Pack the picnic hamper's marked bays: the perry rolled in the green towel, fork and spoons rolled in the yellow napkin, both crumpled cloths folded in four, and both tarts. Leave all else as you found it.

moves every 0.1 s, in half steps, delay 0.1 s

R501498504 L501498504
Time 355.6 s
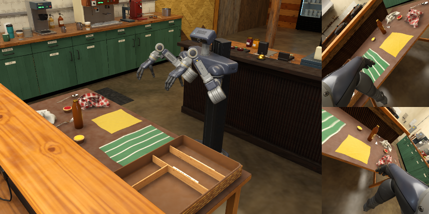C526 R472688758500600500411500454096t515488623i521606624m504606625r487607622l472604602e553683760 L522675682500600500589500545096t515512623i521394624m504394625r487393622l472396602e588681666

R501496504 L501496504
R501488502e498490501 L501488502e500490500
R501478502e500480500 L501478502e500480500
R501470504e500470500 L501468504e500470500
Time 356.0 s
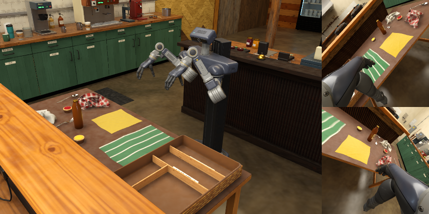C526 R472686758500600500411500454096t515488623i521606624m504606625r487607622l472604602e552682760 L522673682500600500589500545096t515512623i521394624m504394625r487393622l472396602e588680667

R501462504e498464501 L501460504e498462499
R501452504e496458499 L501452504e498456501
R501450504e496456499 L501450504e498456501
R501456502e500458500 L501456504e498460501
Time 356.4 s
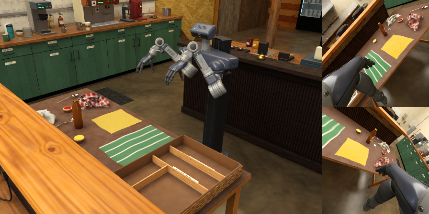C526 R472677758500600500411500454096t515488623i521606624m504606625r487607622l472604602e552674760 L522663682500600500589500545096t515512623i521394624m504394625r487393622l472396602e588672667

R501460502e500462500 L501460502e500464500
R501464504e500466500 L502462501e500466500
R501468504e500470500 L501466504e499468498
R501462504e498464501 L501460504e498464499
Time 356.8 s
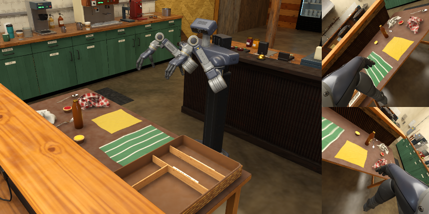C526 R472668758500600500411500454096t515488623i521606624m504606625r487607622l472604602e552665760 L522655682500600500589500545096t515512623i521394624m504394625r487393622l472396602e588663667

R501460504e500460500 L501460504e500462500
R501462504e500462500 L501462504e502464499
R502460501e498462501 L501460504e500462500
R501464502e498466501 L501464502e500466500
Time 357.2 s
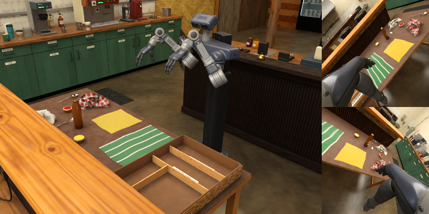C526 R472660758500600500411500454096t515488623i521606624m504606625r487607622l472604602e552656760 L522646682500600500589500545096t515512623i521394624m504394625r487393622l472396602e588654667

R501470504e498470501 L501468502e499470498
R501462504e498464501 L501460504e499466498
R501460504e500460500 L501460504e500462500
R501460504e498462501 L501462504e500464500
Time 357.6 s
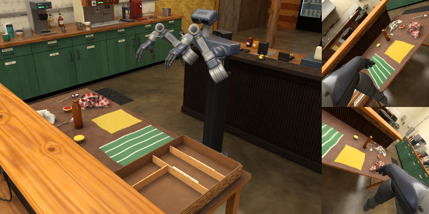C526 R472651758500600500411500454096t515488623i521606624m504606625r487607622l472604602e552648760 L522638682500600500589500545096t515512623i521394624m504394625r487393622l472396602e588646667

R501464504e498466501 L503464503e500466500
R501468504e498470501 L501466504e498470499
R501466502e500466500 L501464504e500466500
R501464502e500466500 L501464504e500466500
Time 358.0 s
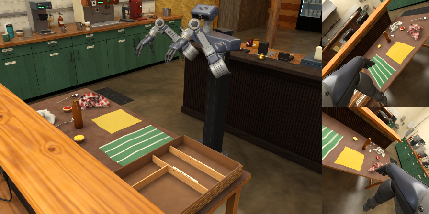C526 R472644758500600500411500454096t515488623i521606624m504606625r487607622l472604602e552641760 L522630682500600500589500545096t515512623i521394624m504394625r487393622l472396602e588639667

R501464504e498466501 L501464504e498466499
R501462504e498464501 L501462504e499466498
R501466504e500466500 L501466504e502466499
R501476504e502472499 L501474504e504474499
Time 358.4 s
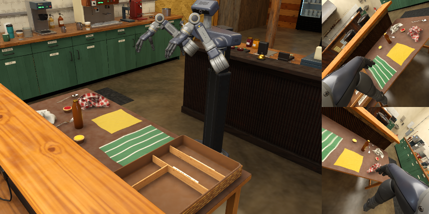C526 R472636758500600500411500454096t515488623i521606624m504606625r487607622l472604602e552632760 L522622682500600500589500545096t515512623i521394624m504394625r487393622l472396602e588630667

R501484504e502482499 L501484504e502484499
hold
hold
hold
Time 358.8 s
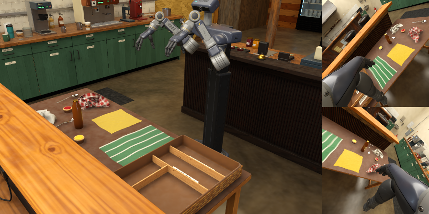C526 R472633758500600500411500454096t515488623i521606624m504606625r487607622l472604602e553628760 L522620682500600500589500545096t515512623i521394624m504394625r487393622l472396602e589627666

L501496504
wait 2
R502502499
R498508494498498499500
R496516487496496499500e489514499
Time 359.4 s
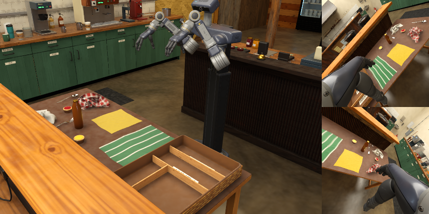C526 R472634758500600500411500454096t515488623i521606624m504606625r487607622l472604602e553628760 L522620682500600500589500545096t515512623i521394624m504394625r487393622l472396602e589627666

R492526480493494498500e487526498
R489536472491494497500e489528497
R488542466488492495500e487530500 Le502502499
R486550462486492494500e484538501
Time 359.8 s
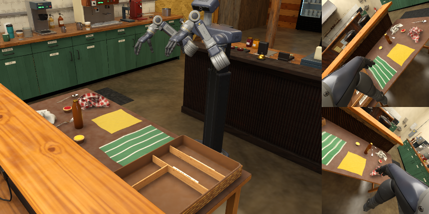C526 R470641751503600495413500450096t515488623i521606624m504606625r487607622l472604602e551633759 L522620682500600500589500545096t515512623i521394624m504394625r487393622l472396602e589626666

R486558462483492493500e484544503
R486566462480492489500e478546504
R485570465478494488500e477554507
R486576467475496487500e478558511
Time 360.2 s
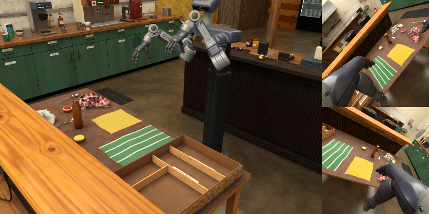C526 R467654741511598482417499445096t515488623i521606624m504606625r487607622l472604602e547642760 L522620682500600500589500545096t515512623i521394624m504394625r487393622l472396602e589626666

R486578473472498483500e479562515
R484578482469500482500e476562518
R481578491467504481500e477562522
R478576503465508481500e479564527
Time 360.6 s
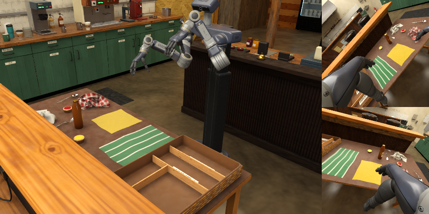C526 R464672735524589462417498444096t515488623i521606624m504606625r487607622l472604602e542656763 L522620682500600500589500545096t515512623i521394624m504394625r487393622l472396602e589626666

R476570516463512480500e480566531
R473564529461516481500e481564535
R471560542461518481500e484562538
R468552554461522482500e485558540
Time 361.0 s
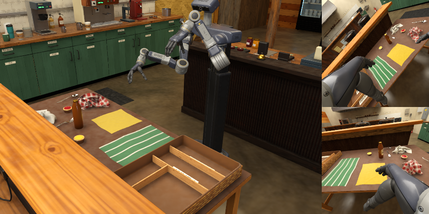C526 R458687738531571436411497454096t515488623i521606624m504606625r487607622l472604602e538670770 L522620682500600500589500545096t515512623i521394624m504394625r487393622l472396602e589626666

R466544567461526482500e488556543
R464538580462528484500e491554545
R465532592463530488500e493548546
R467526600464532492500e497544545
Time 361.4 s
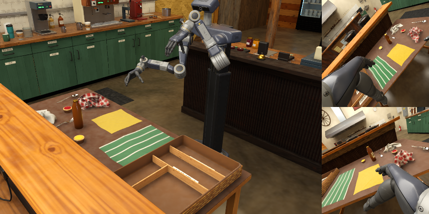C526 R449696752523545414404498473096t515488623i521606624m504606625r487607622l472604602e535683779 L522620682500600500589500545096t515512623i521394624m504394625r487393622l472396602e589626666

R471520605467530493500e499540544
R476514608469530495500e499536544
R480508606472528496500e501530539
R485506603475526499500e501526537
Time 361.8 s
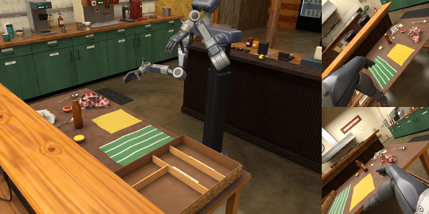C526 R442699778500519402400499500096t515488623i521606624m504606625r487607622l472604602e535694792 L522620682500600500589500545096t515512623i521394624m504394625r487393622l472396602e589626666

R491504595479524500500e504522532
R494500585482522501500e504518528
R498496576484518503500e503516524
R500498561488514502500e502512520
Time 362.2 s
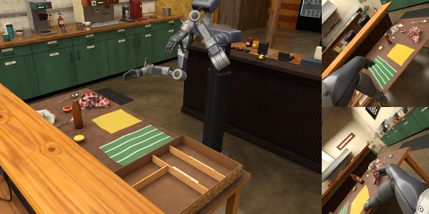C526 R439699795485506401401500515096t515488623i521606624m504606625r487607622l472604602e536697797 L522620682500600500589500545096t515512623i521394624m504394625r487393622l472396602e589626666

R501498544492510500500e502508514
R502498529496506499500e502504508
R502498514498504501500e501502502
hold
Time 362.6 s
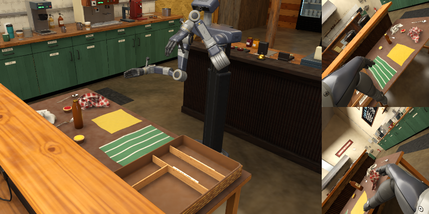C526 R439699804478500402402500522096t515488623i521606624m504606625r487607622l472604602e536700801 L522620682500600500589500545096t515512623i521394624m504394625r487393622l472396602e589626666

hold
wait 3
R503498503
hold
hold
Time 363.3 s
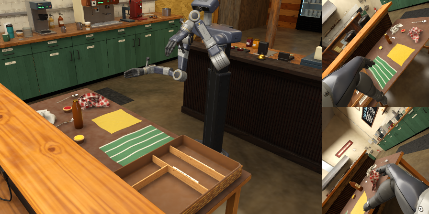C526 R439699804478500403403500522096t515488623i521606624m504606625r487607622l472604602e537700801 L522620682500600500589500545096t515512623i521394624m504394625r487393622l472396602e589626666

hold
B502500501
B508500504
B515500507
B523501511
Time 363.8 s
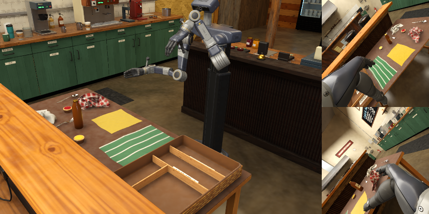C526 R438698803478500402402500522096t515488623i521606624m504606625r487607622l472604602e535700800 L522619682500600500589500546096t515512623i521394624m504394625r487393622l472396602e588626666

B530501514
B536502518
B541502520
B546502522
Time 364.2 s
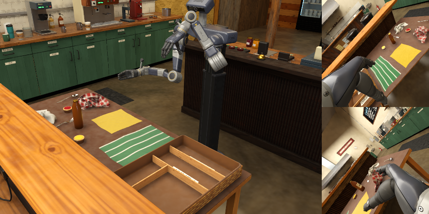C526 R427699790482500402402500518096t515488623i521606624m504606625r487607622l472604602e524700791 L515620672500600500587500549096t515512623i521394624m504394625r487393622l472396602e583626660

B550502524
B553503526
B555503527
B556503528
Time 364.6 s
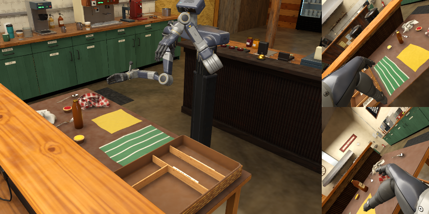C526 R409699767490500401401500510096t515488623i521606624m504606625r487607622l472604602e506700775 L506620656500600500583500556096t515512623i521394624m504394625r487393622l472396602e574626648

B556503528
B555502527
B553502526
B550502525
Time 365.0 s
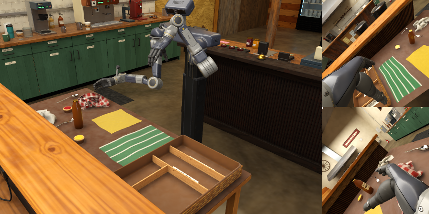C526 R390699738498500400400500502096t515488623i521606624m504606625r487607622l472604602e486700755 L496620636500600500578500563096t515512623i521394624m504394625r487393622l472396602e565626635

B546502523
B542502520
B536502517
B530501515
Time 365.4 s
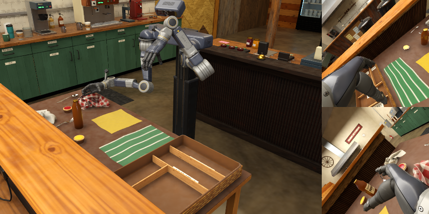C526 R377699713506500400400500494096t515488623i521606624m504606625r487607622l472604602e472700737 L490620619500600500573500568096t515512623i521394624m504394625r487393622l472396602e559626623

B523501512
B516500508
B509500504
hold
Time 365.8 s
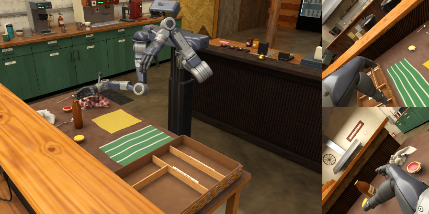C526 R370699699509500400400500491096t515488623i521606624m504606625r487607622l472604602e464700727 L487620609500600500570500571096t515512623i521394624m504394625r487393622l472396602e556626616

hold
hold
hold
hold
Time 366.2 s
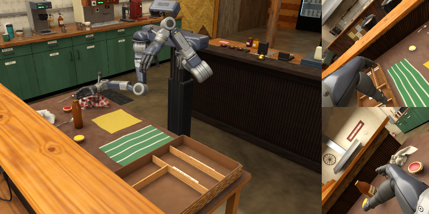C526 R370699700509500400400500491096t515488623i521606624m504606625r487607622l472604602e464700727 L488619610500600500570500571096t515512623i521394624m504394625r487393622l472396602e556626616

hold
L502498499
L510498491499500504500
L517500474497500509500e508532500
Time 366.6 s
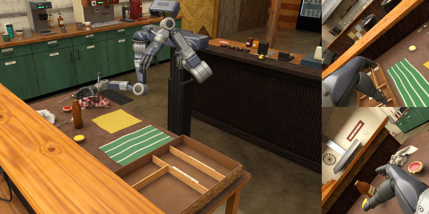C526 R370699699509500400400500491096t515488623i521606624m504606625r487607622l472604602e464700727 L487620609500600500570500571096t515512623i521394624m504394625r487393622l472396602e556626616

L527502456495498512500e508546500
L538508440494496514500e511558503
L551514428490494516500e517570507
L569520418488490516500e519576513
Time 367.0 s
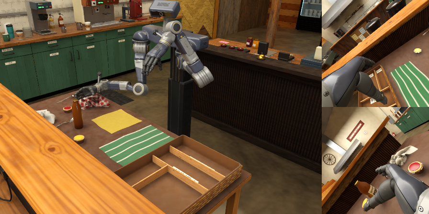C526 R370699699509500400400500491096t515488623i521606624m504606625r487607622l472604602e464700727 L492621599491600497569508572096t515512623i521394624m504394625r487393622l472396602e558636616

L588532411488486516500e521584521
L606548409489480512500e519590528
L624562414490476507500e515592535
L638578425491474505500e511592543
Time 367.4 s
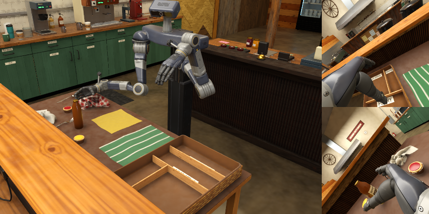C526 R370699699509500400400500491096t515488623i521606624m504606625r487607622l472604602e464700727 L511628579481597487559522578096t515512623i521394624m504394625r487393622l472396602e563654621

L645592441494470500500e506588546
L647602460496470495500e502580549
L640606479502472491500e501570550
L629604497505474490500e497560547
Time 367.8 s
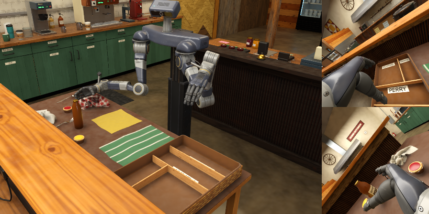C526 R370699699509500400400500491096t515488623i521606624m504606625r487607622l472604602e464700727 L543648564483596479541526587096t515512623i521394624m504394625r487393622l472396602e565674631

L611594508505478490500e494550542
L588580515505484490500e491540534
L562560519506488492500e494528527
L536536514505492494500e496516516
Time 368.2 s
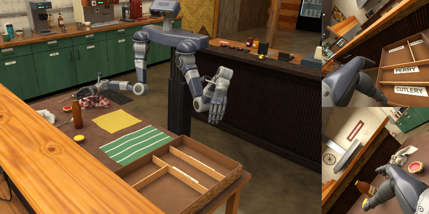C526 R370699699509500400400500491096t515488623i521606624m504606625r487607622l472604602e464700727 L571672565494598482527519595096t515512623i521394624m504394625r487393622l472396602e563687642

L515514508
hold
hold
hold
hold
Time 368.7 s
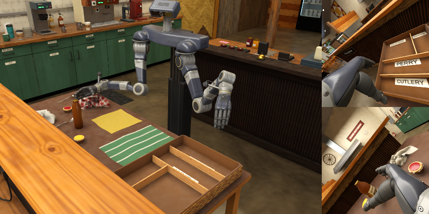C526 R370699699509500400400500491096t515488623i521606624m504606625r487607622l472604602e464700727 L574675567496599483525517595096t515512623i521394624m504394625r487393622l472396602e563688643

L501496504
L500494506
hold
hold
hold
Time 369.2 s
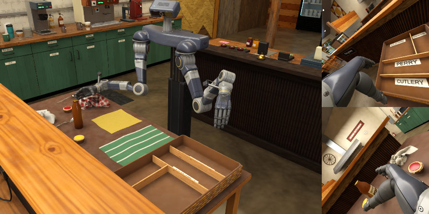C526 R370699699509500400400500491096t515488623i521606624m504606625r487607622l472604602e464700727 L574675567496599483525517595096t515512623i521394624m504394625r487393622l472396602e563687643

R495512485 L466504527502506499500
R490526466 L432510550504514499500
R485530458 L417512558505518496500
R483530459 L417512558505518496500
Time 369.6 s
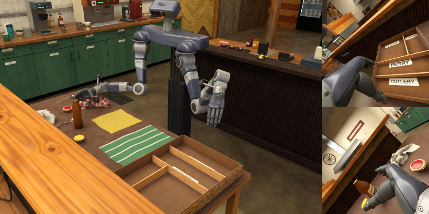C526 R369702694510500400400500490096t515488623i521606624m504606625r487607622l472604602e463699726 L564677574496599485531515594096t515512623i521394624m504394625r487393622l472396602e561690645

R486530460 L421512557506518498500
R489528457 L423512557506516498500
R491526457 L421512557506516498500
R491528457500500500500 L421512555506518498500
